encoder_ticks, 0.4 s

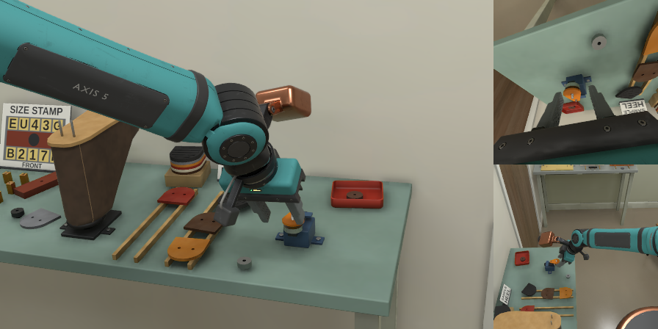R joints 63 0 121 29 34 -61, 405 -545 78, 45 -29 -85, 41 91 -9, 46. Camera -441 -499 534, 92 0 -40, -3 -100 -7
2765,2046,3426,2377,2433,1357,46

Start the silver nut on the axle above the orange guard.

2714,2038,3414,2125,2545,1562,46
